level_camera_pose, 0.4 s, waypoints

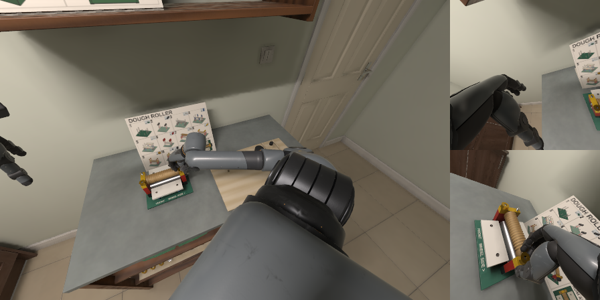R -207 580 416, 1 100 0, -92 1 40, 30, tips 17 24 124, 26 71 124, 6 70 124, -13 40 63. L -476 280 210, 0 100 0, 80 0 -61, 96, tips 17 13 122, 29 -106 123, 6 -107 125, -18 -107 121. Base. Head -53 47. Camera 710, 0 73 68, 100 0 0
R448645354501600500408501540030t500500500i500500500m500500500r500500500 L381570302500600500580500439096t500500500i500500500m500500500r500500500 B500500500 E500500

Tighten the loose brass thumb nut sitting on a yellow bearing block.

R448645354500600499408500461030i500499500m500499500r500500503
